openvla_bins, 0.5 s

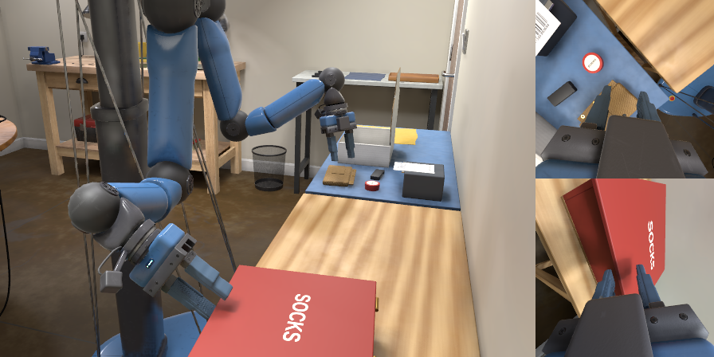R -80 180 745, 79 61 3, 58 -72 -40, 37. L 223 -69 1481, 16 98 13, -94 19 -27, 43. Base. Camera 544, 0 -94 -34

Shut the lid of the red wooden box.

109 61 108 123 122 146 218 128 128 128 128 128 128 118 128 128 128
